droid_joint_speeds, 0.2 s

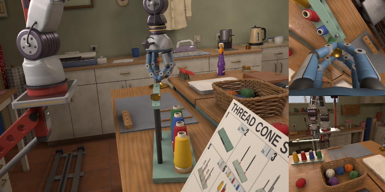R joints 23 25 115 0 40 -161, 668 -193 259, 1 -1 -100, -75 67 -1, 0, tips 19 -5 145, 18 7 145, -18 6 145, -18 -7 145. Torso joints 523. Base. Camera 500 -1141 458, 10 96 -27, 99 -13 -8

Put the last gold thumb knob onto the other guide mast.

[0.17, -0.04, 0.09, 0.00, -0.06, -0.17, 1.00, 0.000, 0.000, 0.000, 0.000, 0.000, 0.000, 0.000, 0.000, 0.000, 0.000, 0.000, 0.000, 0.000, 0.000, 0.000, 0.00]
